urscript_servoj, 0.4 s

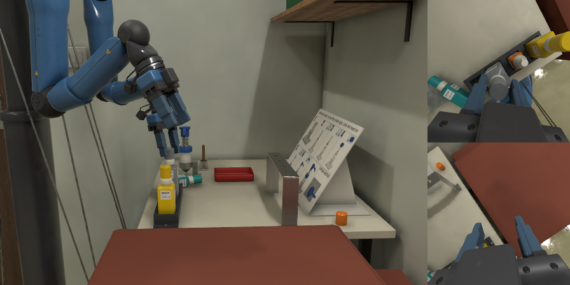R joints 25 -13 140 0 -97 0, 390 -360 319, 45 -22 -87, -42 -91 1, 56. L joints -49 -2 107 -1 -89 5, 346 -79 175, 19 -18 -97, -69 -73 0, 40. Torso joints 829. Base. Camera 449 -1266 466, 3 98 -22, 100 -3 -1
servoj([0.4314, -0.2295, 2.4457, -0.0078, -1.6921, -0.0032]) # right
rq_move(104) # right
servoj([-0.8512, -0.0422, 1.8603, -0.0251, -1.5571, 0.0885]) # left
rq_move(147) # left
set_torso([0.829])
set_base([0.000, 0.000, 0.0000])

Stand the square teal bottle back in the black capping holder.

servoj([-0.8663, -0.0759, 2.0491, -0.0765, -1.7042, 0.2571]) # left
rq_move(101) # left
set_base([0.000, 0.000, -0.0002])
